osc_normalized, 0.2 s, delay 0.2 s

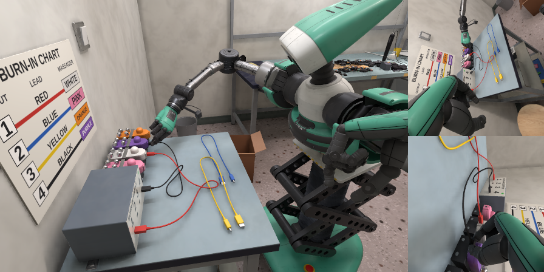R 663 -161 56, 72 -9 -69, 13 99 1, 0, tips 15 39 124, 16 59 127, 6 45 63, -10 43 56, -22 42 51. L 379 401 244, 40 13 -91, -34 94 -1, 14, tips 15 -27 124, 15 -68 126, 6 -44 74, -10 -41 66, -22 -39 60. Base. Camera 638 606 489, -19 -85 -49, -97 24 -4

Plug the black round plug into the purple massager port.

[0.001, 0.016, 0.001, 0.000, 0.000, 0.000, 1.00, 0.000, 0.000, 0.000, 0.000, 0.000, 0.000, 0.000, 0.000, 0.000, 0.000, 0.000, 0.000, 0.000, 0.000, 0.000, 0.000, 0.000, 0.000, 0.000, 0.000, 0.000, 0.71, 0.000, 0.000, 0.000, 0.000, 0.000, 0.000, 0.000, 0.000, 0.000, 0.000, 0.000, 0.000, 0.000, 0.000, 0.000, 0.000, 0.000, 0.000]
